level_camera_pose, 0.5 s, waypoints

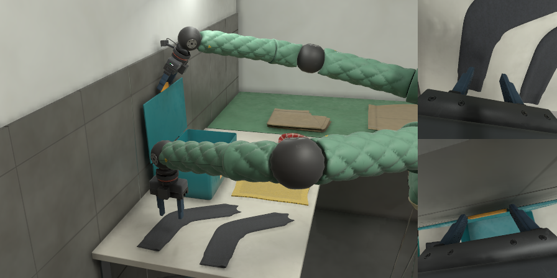R -183 475 1796, -50 85 15, 30 0 96, 89. L -140 771 1313, 3 100 6, 93 -1 -36, 55. Base. Camera 855, -1 37 93, 100 3 0
R454619699450585515530500596089 L465693578503600506593499464055 B500500500

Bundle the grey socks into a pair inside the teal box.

R454618699450585515530500595099 L449699566500600500592500460048 B501500500
